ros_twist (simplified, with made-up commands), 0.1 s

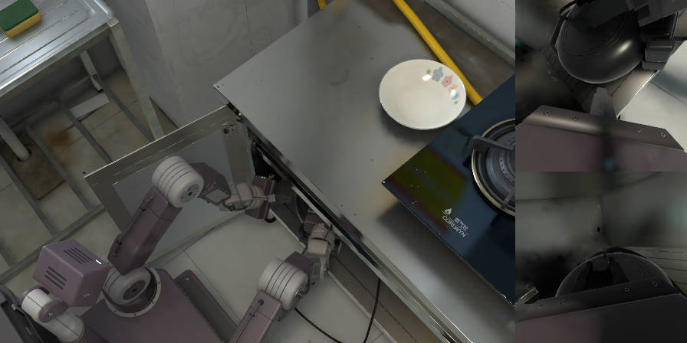R 662 82 110, 80 56 -20, 57 -82 0, 35. L 557 178 48, 63 -11 -77, -72 -43 -54, 0. Camera 81 -485 1729, 25 41 -88, 77 -63 -8

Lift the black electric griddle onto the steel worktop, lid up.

right_twist: {linear: {x: 0.024, y: -0.022, z: 0.039}, angular: {x: 0.07, y: -0.04, z: 0.00}}
right_gripper: {position: 0.025}
left_twist: {linear: {x: -0.024, y: -0.005, z: 0.000}, angular: {x: 0.00, y: 0.00, z: 0.00}}
left_gripper: {position: 0.000}
